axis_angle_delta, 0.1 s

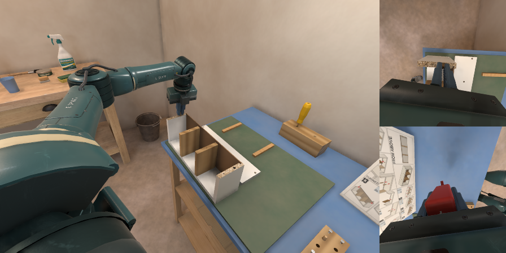R 462 -300 1014, 0 1 -100, -100 0 0, 42. L 532 525 966, 8 22 -97, 91 -42 -2, 6. Base. Head 43 36. Camera 93 59 1354, 59 55 -59, 68 -73 0

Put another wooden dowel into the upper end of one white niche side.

right position: 0.0 0.0 0.1; gripper: 3.2
left position: 0.0 0.1 -0.1; gripper: 1.7
base: 0.0 0.0 0.0
